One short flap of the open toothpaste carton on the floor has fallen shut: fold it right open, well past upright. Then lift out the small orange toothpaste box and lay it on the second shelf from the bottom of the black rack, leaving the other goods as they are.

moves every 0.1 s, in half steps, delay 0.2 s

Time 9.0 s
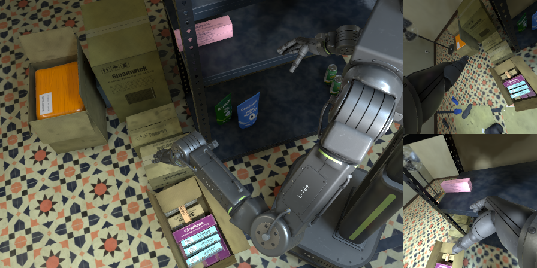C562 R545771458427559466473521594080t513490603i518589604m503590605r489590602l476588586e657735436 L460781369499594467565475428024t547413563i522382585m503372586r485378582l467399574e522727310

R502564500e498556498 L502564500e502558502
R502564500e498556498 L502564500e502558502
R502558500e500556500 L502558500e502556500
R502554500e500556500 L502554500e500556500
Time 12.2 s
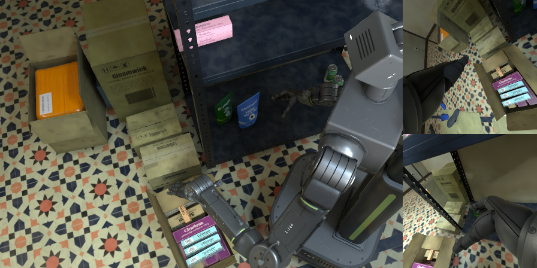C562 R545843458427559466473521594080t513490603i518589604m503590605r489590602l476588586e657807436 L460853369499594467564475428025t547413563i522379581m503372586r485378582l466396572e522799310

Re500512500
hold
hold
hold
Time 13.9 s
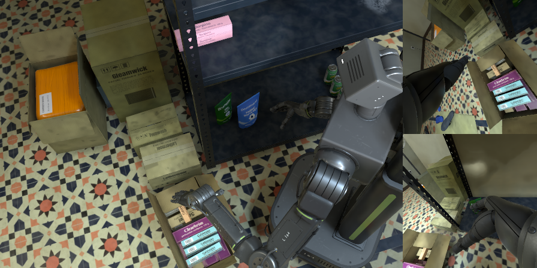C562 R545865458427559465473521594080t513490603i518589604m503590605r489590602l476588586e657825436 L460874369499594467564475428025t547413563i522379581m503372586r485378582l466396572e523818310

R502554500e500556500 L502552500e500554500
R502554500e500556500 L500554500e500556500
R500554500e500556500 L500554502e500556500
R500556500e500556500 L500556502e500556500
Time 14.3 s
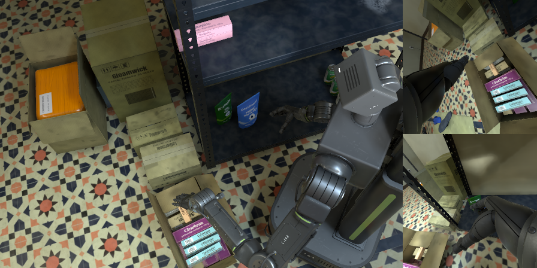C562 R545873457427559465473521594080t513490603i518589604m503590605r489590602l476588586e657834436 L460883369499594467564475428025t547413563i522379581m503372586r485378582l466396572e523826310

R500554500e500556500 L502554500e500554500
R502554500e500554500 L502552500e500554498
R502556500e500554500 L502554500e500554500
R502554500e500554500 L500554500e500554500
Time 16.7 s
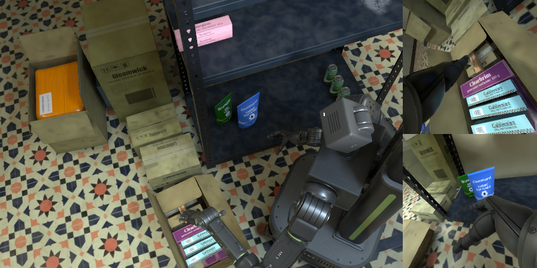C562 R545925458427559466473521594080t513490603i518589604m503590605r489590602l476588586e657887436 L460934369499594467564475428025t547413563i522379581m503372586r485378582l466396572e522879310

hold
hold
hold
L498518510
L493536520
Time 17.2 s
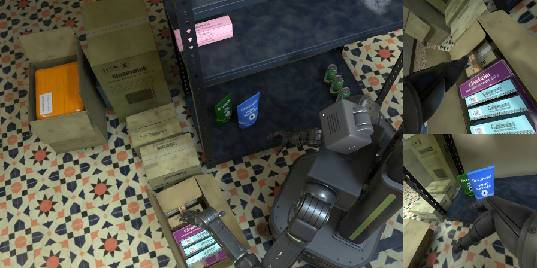C562 R545926457427559465473521594080t513490603i518589604m503590605r489590602l476588586e657889436 L460935369499594467564475428025t547413563i522379581m503372586r485378582l466396572e522881309

L491554530
L489560532502502500500
L489562536
L487560536
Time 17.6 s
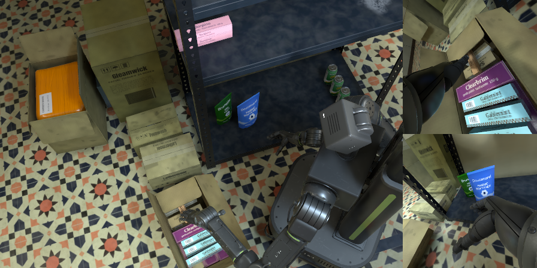C562 R545926458427559466473521594080t513490603i518589604m503590605r489590602l476588586e657889436 L459941372500594467564475428025t547413563i522379581m503372586r485378582l466396572e522883313

L487552536500502502500
L485544536
L485538536
L485532536
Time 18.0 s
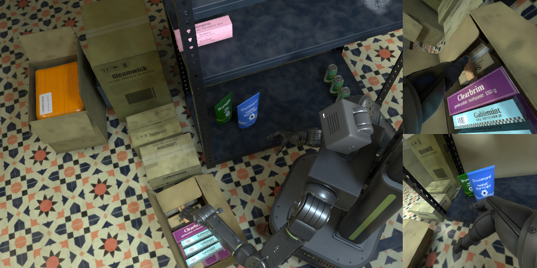C562 R545926458427559466473521594080t513490603i518589604m503590605r489590602l476588586e657889436 L457951378500595468564475427025t547413563i522379581m503372586r485378582l466396572e521887321

L487512532
L489488526
L491466520
L493454518
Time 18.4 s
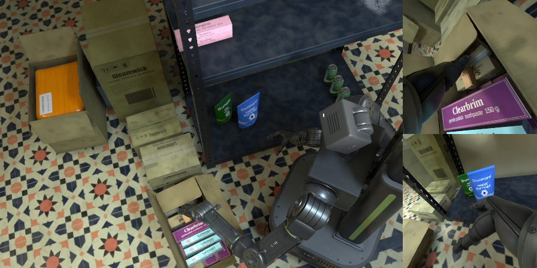C562 R545926458427559465473521594080t513490603i518589604m503590605r489590602l476588586e657889436 L454955383499595467563475427025t547413563i522379581m503372586r485378582l466396572e520890329

L493444518m501500500
L491440520
L491436528
L489434538
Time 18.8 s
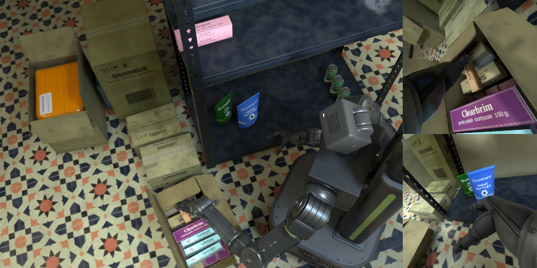C562 R545926458427559465473521594080t513490603i518589604m503590605r489590602l476588586e657889436 L453947387499595468564476427025t547413563i522379581m504372586r485378582l466396572e517888330

L487434550m500499499
L484438560m500499500
L482446570m500499499
L480456575
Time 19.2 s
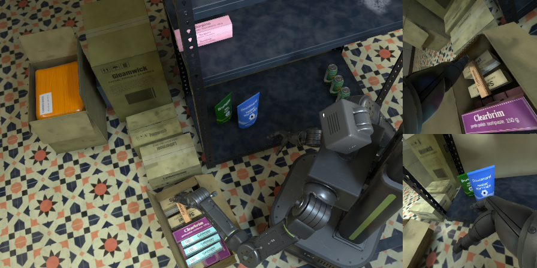C562 R545926458427559465473521594080t513490603i518589604m503590605r489590602l476588586e657889436 L451938393499595468564476427025t547413563i522379581m504372586r485378582l466396572e514887332

L478470581
L478484583i500502502m500498497
L478500583m500498497
L478514581i500500499
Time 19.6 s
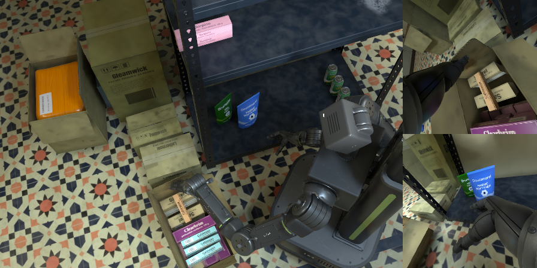C562 R545926458427559466473521594080t513490603i518589604m503590605r489590602l476588586e657889436 L448931405499595467564475427024t547413563i522379582m504373589r485378582l466396572e509885343

L480530575
L482540568
L488542554
L493534538
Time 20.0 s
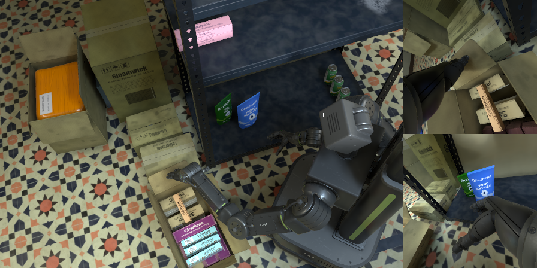C562 R545926458427559466473521594080t513490603i518589604m503590605r489590602l476588586e657889436 L444934418500594467564475427024t547413563i522380582m504374589r485378582l466396572e506883357

L498512516502500502500
L502490498504498502500
L506476486508492500500
L509472480512484500500
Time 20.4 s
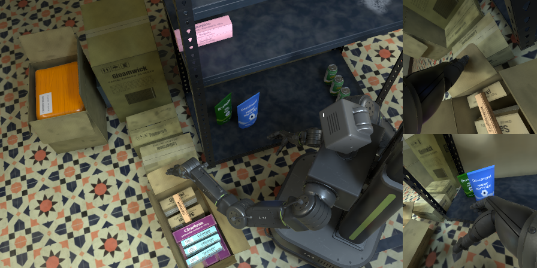C562 R545926458427559465473521594080t513490603i518589604m503590605r489590602l476588586e657889436 L442939424499595468564476427024t547413563i522380581m504374589r485378582l466396572e506881366

L511470474518478501500
L513470470520472501500
L513468466522470501500
L513468466524470501500
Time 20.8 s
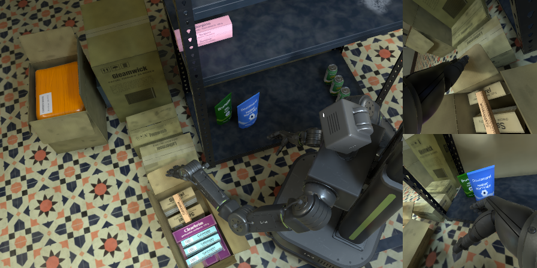C562 R545926458427559465473521594080t513490603i518589604m503590605r489590602l476588586e657889436 L444934421501597475570481431024t547413563i522380581m504374589r485378582l466396572e507883360

L511470466524470501500
L509476468524468501500
L507486472526466501500
L503496478528464501500
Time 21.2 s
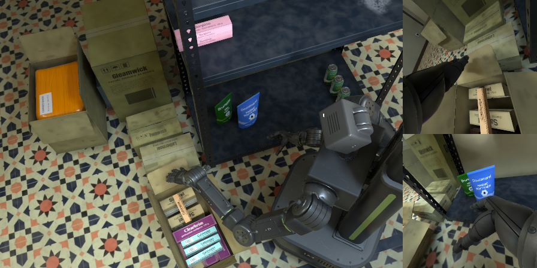C562 R545926458427559465473521594080t513490603i518589604m503590605r489590602l476588586e657889436 L446929416504599488581490442024t547413563i522380581m504374589r485378582l466396572e511887352

L499504480528464501500
L497508482528464501500
L494512484528464501500
L494512484530462501500
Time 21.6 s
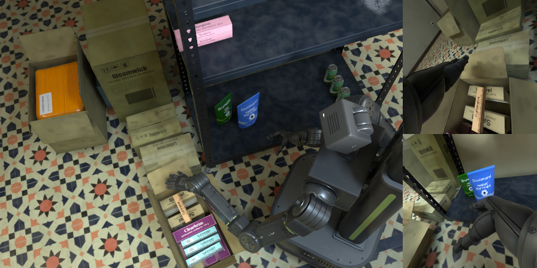C562 R545926458427559465473521594080t513490603i518589604m503590605r489590602l476588586e657889436 L446929412504600507592499461024t547413563i522380581m504374589r485378582l466396572e518892346

L496514484530462501500
L496512484530462501500
L496512484530462501500
L496514484528462503500
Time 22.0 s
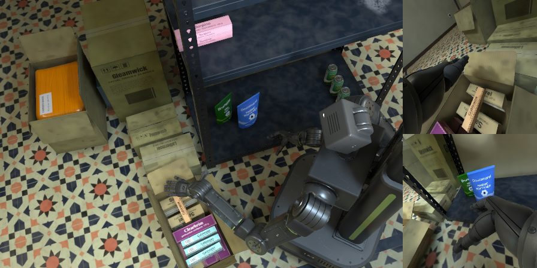C562 R545926458427559465473521594080t513490603i518589604m503590605r489590602l476588586e657889436 L445931410501598522598504479024t547413563i522380581m504374589r485378582l466396572e522895346

L496514484528462503500
L496514486528462503500e540520509
L496514486530462501500e534516503
L498514484530462501500e528512497
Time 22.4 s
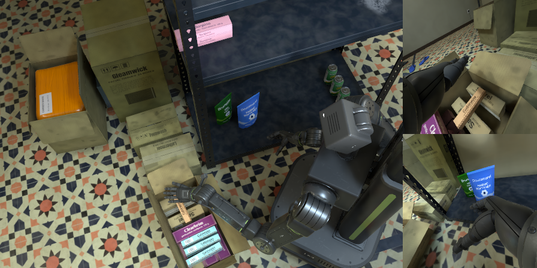C562 R545926458427559465473521594080t513490603i518589604m503590605r489590602l476588586e657889436 L444933408494593537600506501024t547413563i522380581m504373589r485378582l466396572e530898347

L498512484530462501500e526508495
L498514486528464501500e524508497
L496512488526466503500e520506497
L498512490524470503500e516504496
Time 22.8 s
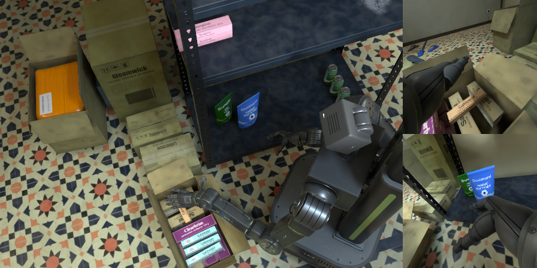C562 R545926458427559465473521594080t513490603i518589604m503590605r489590602l476588586e657889436 L443935406484585550597504523024t547413563i522380581m504373589r485378582l466396572e535901347

L498508492518476503500e510502496
L500506494514482500500e506502496
hold
hold
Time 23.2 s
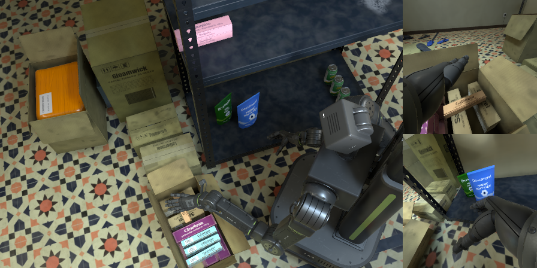C562 R545926458427559465473521594080t513490603i518589604m503590605r489590602l476588586e657889436 L443937405474577558591501540024t547413563i522380581m504373588r485378582l466396572e538901346

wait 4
L498498500
hold
Lm500498497
hold
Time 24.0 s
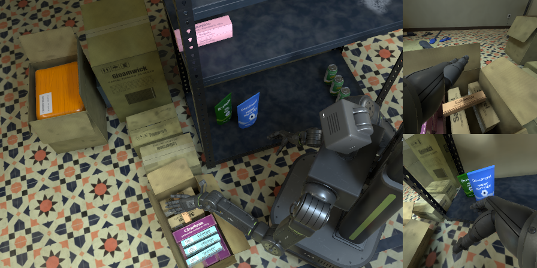C562 R545926458427559465473521594080t513490603i518589604m503590605r489590602l476588586e657889436 L443937405473577558591500542024t547413563i522380581m504373588r485378582l466396572e538902346

hold
Lt503501501i500501502
Lt516516510i499507509m499500500r500502502
Lt518540525i497517516m500512509r502509509l501502502
Lt499564537i496525519m500525515r503519515l505507508
Lt463576533i497524514m500534513r504522515l507509510
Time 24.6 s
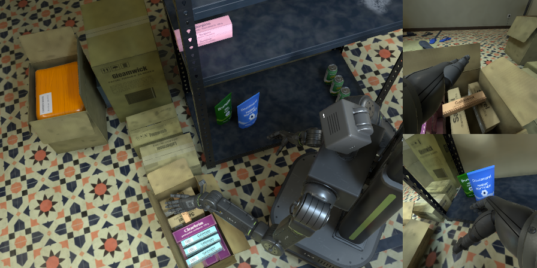C562 R545926458427559465473521594080t513490603i518589604m503590605r489590602l476588586e657889436 L442937405473577558591500542026t552416565i522381584m504374589r485379583l466396572e537902346

Lt454560518i498516508m500524507r502517510l507510509
Lt465535504r501513506l505507506
Lt484517497r501509503
Lt494508498m500501500l502504503
